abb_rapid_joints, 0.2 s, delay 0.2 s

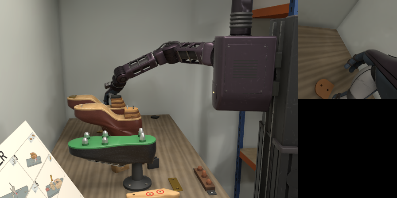R joints 94 53 -121 68 63 -50 78, 594 -439 102, 0 0 -100, 71 -71 -1, 56, tips 13 5 105, 20 73 105, 5 73 105, -8 34 56, -18 33 50. Torso joints 653. Base. Camera 202 909 456, 14 -97 -22, -99 -14 -1
MoveAbsJ [93.9,53.4,-120.8,67.7,63.5,-50.5,77.9], vmax, fine, tool0;
g_MoveTo 55.5;
Set_thumb [12.6,5.1,104.7];
Set_index [19.7,73.1,105.4];
Set_middle [4.9,73.4,105.1];
Set_ring [-8.1,34.1,55.8];
Set_little [-17.9,32.8,50.3];
Set_torso [653.4];
Set_base [0.0,0.0,0.0];

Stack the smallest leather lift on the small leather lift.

MoveAbsJ [90.9,52.4,-120.5,65.9,62.2,-48.2,79.5], vmax, fine, tool0;
g_MoveTo 55.8;
Set_thumb [12.8,4.8,104.7];
Set_index [19.7,74.2,105.4];
Set_middle [4.9,73.6,105.1];
Set_ring [-8.2,34.1,55.9];
Set_little [-17.6,32.8,50.7];
Set_base [0.0,0.1,0.0];
